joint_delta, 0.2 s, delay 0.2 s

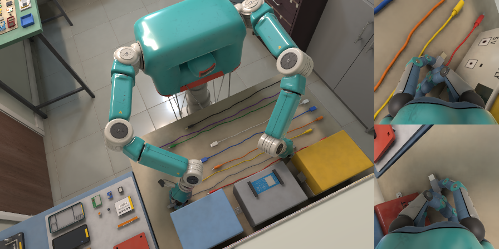R joints 84 42 -95 78 66 -89 -50, 565 -317 13, 17 -56 -81, -24 78 -58, 0, tips 0 24 80, 14 0 124, 0 -5 96, -13 0 124. L joints 98 21 -116 61 98 -86 -33, 542 213 11, -1 57 -82, -3 82 57, 0, tips 0 -24 80, 11 0 122, 0 5 96, -12 0 122. Torso joints 422. Base. Camera 774 -205 1021, -46 6 -89, 36 92 -13

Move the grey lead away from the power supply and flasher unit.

R493497499492501510497500t500499505i496500499m500493489r502500499 L503502504501503496496500t500501504i485500491m500506489r515500491 B500500500
